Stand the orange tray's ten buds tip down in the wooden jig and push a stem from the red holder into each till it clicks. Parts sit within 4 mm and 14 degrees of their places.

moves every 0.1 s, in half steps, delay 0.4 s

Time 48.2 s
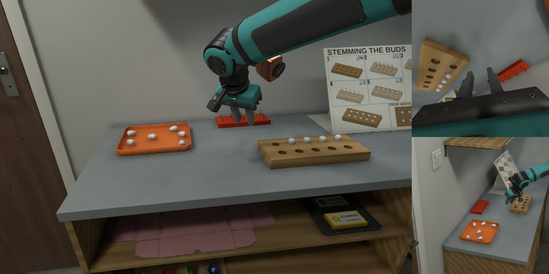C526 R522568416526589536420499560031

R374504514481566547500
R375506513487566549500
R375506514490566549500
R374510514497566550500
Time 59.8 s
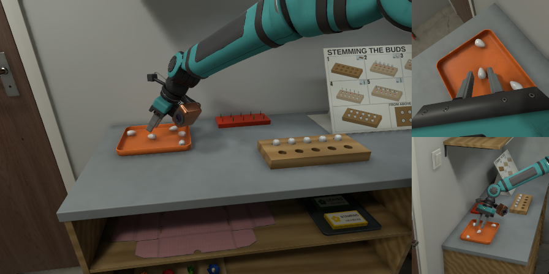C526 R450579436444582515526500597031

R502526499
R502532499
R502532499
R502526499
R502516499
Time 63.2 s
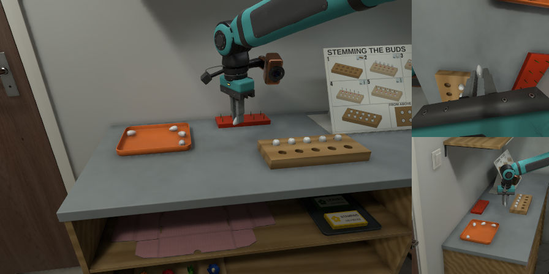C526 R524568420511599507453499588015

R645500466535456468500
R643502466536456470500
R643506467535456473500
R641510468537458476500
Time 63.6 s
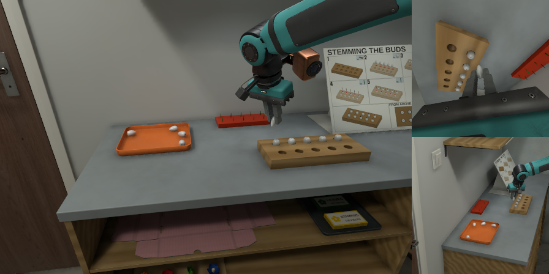C526 R550567414528592528430499572015

R632516467535462483500
R616522471530468485500
R585526477521480490500
R552526485511490494500
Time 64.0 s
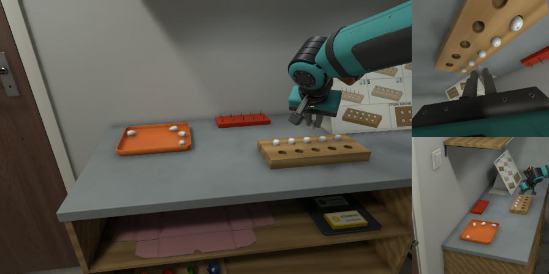C526 R579569408531575558412500547015

R523518493
hold
R502500498
hold
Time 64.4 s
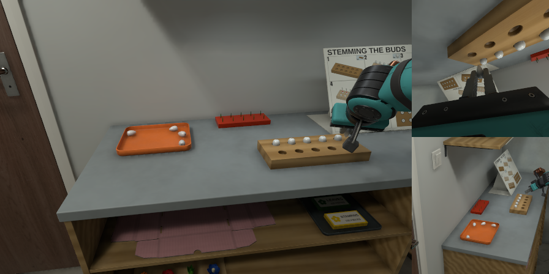C526 R595572404526565572406500534015

hold
R502502498
R502506498
R500514498
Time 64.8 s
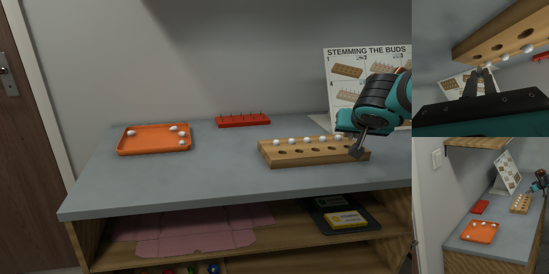C526 R597574404525564572406500533015

R500520498
R500524498
R500524498
R500520498
R500514498500500500513
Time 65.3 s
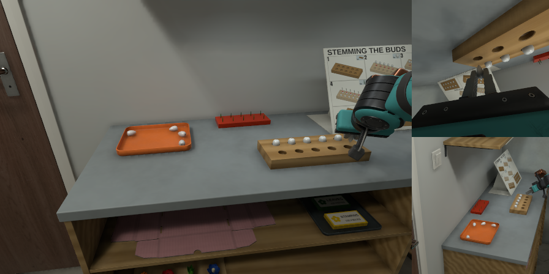C526 R597576404526564572406500533015

hold
hold
hold
hold
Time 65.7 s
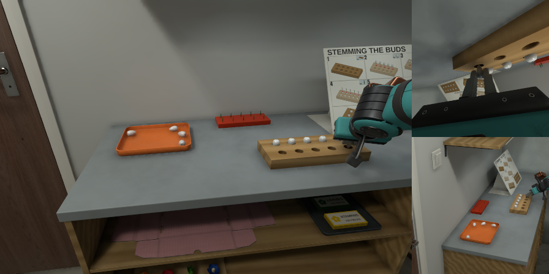C526 R597580404526564572406500533015

hold
R502486498
R498474500
R481456506496502502500
R455448515490506503503
R419450529481514508500
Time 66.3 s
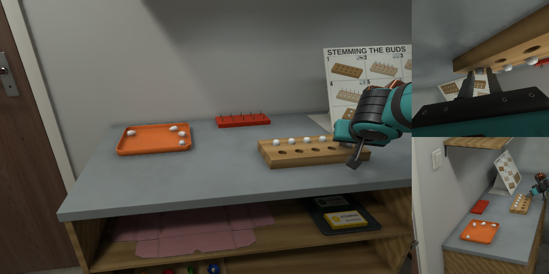C526 R597581404526564572406500533028

R390458541471522513500
R369470549462528519500
R362478550459530521500
R361486550458530524500
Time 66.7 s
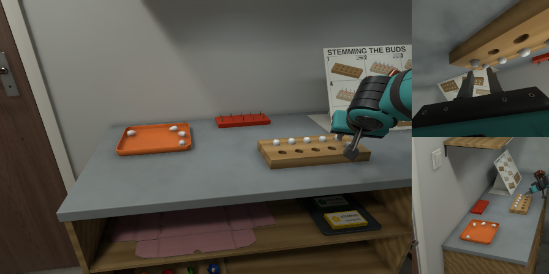C526 R594575405526566571406500535031

R361488549459532527500
R362492550460532530500
R360496551462532531500
R362498550463532535500
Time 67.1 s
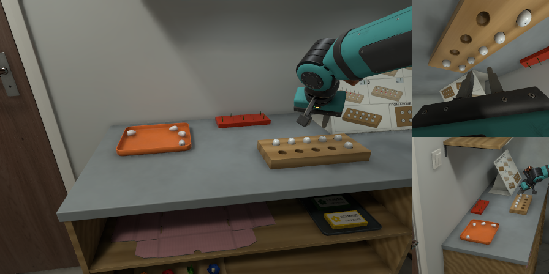C526 R572569413529581551413500549031

R361500549464532537500
R363502551466534538500
R363504550469534539500
R361506551471534542500
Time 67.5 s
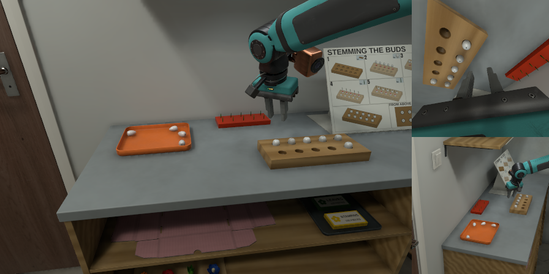C526 R547567422521595524424500566031

R362508551472532544500
R364512550474532545500
R365514551477532544500
R365516550481532545500
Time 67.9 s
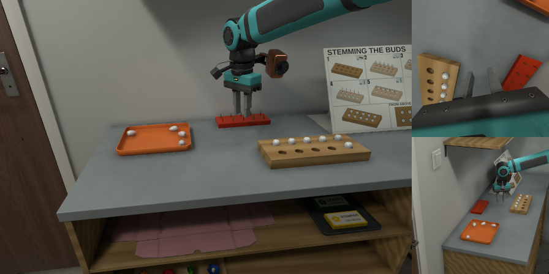C526 R522568431501600501440500580031

R365520551483532544500
R375526548487528541500
R389532543490524535500
R422532531495516524500
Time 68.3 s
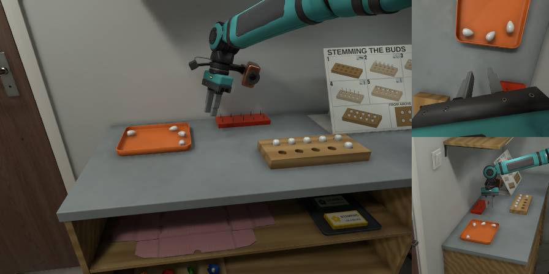C526 R496570441474596488457500590031

R451530517
R480518507500504506500
hold
hold
